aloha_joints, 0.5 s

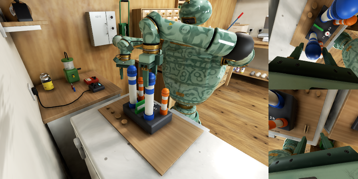R joints 116 70 -97 131 132 -108 76, 394 -281 161, 8 3 -100, 34 -94 0, 48. L joints 118 6 -85 69 150 -127 30, 521 2 273, 0 -1 -100, -99 -16 0, 64. Torso joints 284. Camera 940 298 516, -64 -59 -49, -67 74 -4
[2.054, 0.108, -1.489, 1.204, 2.622, -2.221, 0.523, 0.58, 2.032, 1.214, -1.691, 2.279, 2.295, -1.890, 1.324, 0.44, 0.284]

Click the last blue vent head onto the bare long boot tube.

[2.164, 0.199, -1.515, 1.224, 2.760, -2.279, 0.574, 0.58, 2.033, 1.211, -1.691, 2.280, 2.295, -1.891, 1.328, 0.44, 0.284]
